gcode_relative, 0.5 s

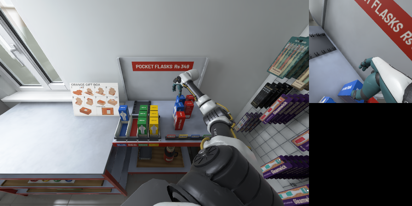R 475 -650 188, 1 1 -100, 94 -35 0, 70, tips 15 4 124, 24 89 125, 6 89 125, -10 40 66, -21 39 59. Base. Head -40 40. Camera 58 -61 674, 58 -49 -65, -64 -77 0

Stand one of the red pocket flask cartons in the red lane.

G91 G1 X-3.3 Y-47.0 Z-1.5 A-0.3 B0.4 C-9.4 S69.8
